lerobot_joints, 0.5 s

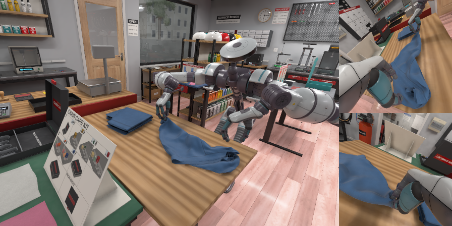R joints 108 65 -70 130 -123 73 -111, 669 -198 78, 1 18 -98, 100 0 1, 0, tips 19 43 153, 31 60 154, 6 61 154. L joints 116 70 -67 110 101 -68 -16, 694 303 158, 0 0 -100, -58 81 0, 49, tips 21 -23 153, 29 -93 154, 6 -93 155. Torso joints 285. Base. Camera 1432 557 572, -67 -63 -39, -69 72 5
{"right_j1.pos": 108.4, "right_j2.pos": 65.3, "right_j3.pos": -69.9, "right_j4.pos": 129.8, "right_j5.pos": -123.1, "right_j6.pos": 73.2, "right_j7.pos": -110.8, "right_grip.pos": 0, "right_thumb_x.pos": 18.6, "right_thumb_y.pos": 43.2, "right_thumb_z.pos": 153.0, "right_index_x.pos": 31.0, "right_index_y.pos": 60.5, "right_index_z.pos": 154.3, "right_middle_x.pos": 6.3, "right_middle_y.pos": 61.4, "right_middle_z.pos": 153.6, "left_j1.pos": 115.7, "left_j2.pos": 70.5, "left_j3.pos": -66.6, "left_j4.pos": 110.2, "left_j5.pos": 101.0, "left_j6.pos": -68.3, "left_j7.pos": -15.7, "left_grip.pos": 41, "left_thumb_x.pos": 21.2, "left_thumb_y.pos": -23.4, "left_thumb_z.pos": 152.8, "left_index_x.pos": 29.5, "left_index_y.pos": -93.0, "left_index_z.pos": 154.4, "left_middle_x.pos": 5.8, "left_middle_y.pos": -93.3, "left_middle_z.pos": 154.5, "t1.pos": 284.9, "forward.pos": 0.0, "left.pos": 0.0, "turn_left.pos": 0.0}

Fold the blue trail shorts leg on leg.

{"right_j1.pos": 108.4, "right_j2.pos": 65.2, "right_j3.pos": -69.9, "right_j4.pos": 129.8, "right_j5.pos": -123.1, "right_j6.pos": 73.2, "right_j7.pos": -110.8, "right_grip.pos": 0, "right_thumb_x.pos": 24.7, "right_thumb_y.pos": 74.2, "right_thumb_z.pos": 141.0, "right_index_x.pos": 28.2, "right_index_y.pos": 41.5, "right_index_z.pos": 145.6, "right_middle_x.pos": 6.8, "right_middle_y.pos": 53.0, "right_middle_z.pos": 149.4, "left_j1.pos": 113.9, "left_j2.pos": 73.0, "left_j3.pos": -65.4, "left_j4.pos": 109.3, "left_j5.pos": 106.4, "left_j6.pos": -70.1, "left_j7.pos": -25.4, "left_grip.pos": 42, "left_thumb_x.pos": 21.0, "left_thumb_y.pos": -23.3, "left_thumb_z.pos": 152.7, "left_index_x.pos": 29.5, "left_index_y.pos": -93.1, "left_index_z.pos": 154.2, "left_middle_x.pos": 5.8, "left_middle_y.pos": -93.4, "left_middle_z.pos": 155.0, "t1.pos": 284.9, "forward.pos": 0.0, "left.pos": -0.1, "turn_left.pos": 0.0}
